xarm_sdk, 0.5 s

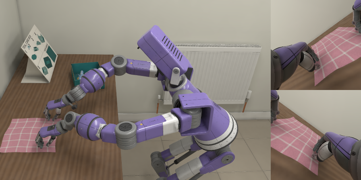R 776 -93 30, 26 0 -97, 97 0 26, 10, tips 15 34 124, 21 59 125, 4 60 126, -13 60 121. L 776 107 30, 26 0 -97, -97 0 -26, 10, tips 15 -34 124, 21 -59 125, 4 -60 126, -12 -60 122. Base. Camera 486 1203 1051, -11 -84 -54, -99 9 6
right.set_servo_cartesian([776.2, -92.9, 29.9, 164.9, 0.2, 89.9])
right.set_gripper_position(92)
right.move_thumb(14.9, 34.1, 124.4)
right.move_index(21.0, 59.4, 125.1)
right.move_middle(4.2, 59.6, 125.6)
right.move_ring(-12.5, 60.0, 121.5)
left.set_servo_cartesian([776.4, 106.6, 29.6, -165.0, -0.1, -90.2])
left.set_gripper_position(93)
left.move_thumb(14.8, -34.0, 124.5)
left.move_index(21.0, -59.4, 125.5)
left.move_middle(4.1, -59.6, 125.5)
left.move_ring(-12.0, -60.0, 122.0)
base.move(0.0, 0.0, 0.0)

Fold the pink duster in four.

right.set_servo_cartesian([780.6, -92.6, 20.6, 164.9, 0.2, 89.9])
right.set_gripper_position(94)
right.move_thumb(14.9, 33.7, 123.9)
right.move_index(20.9, 59.5, 125.1)
right.move_middle(4.2, 59.5, 125.7)
right.move_ring(-12.6, 60.6, 121.5)
left.set_servo_cartesian([780.8, 106.6, 21.4, -165.0, 0.0, -90.1])
left.set_gripper_position(89)
left.move_thumb(14.9, -34.1, 124.7)
left.move_index(21.0, -59.3, 126.0)
base.move(0.0, 0.1, 0.0)
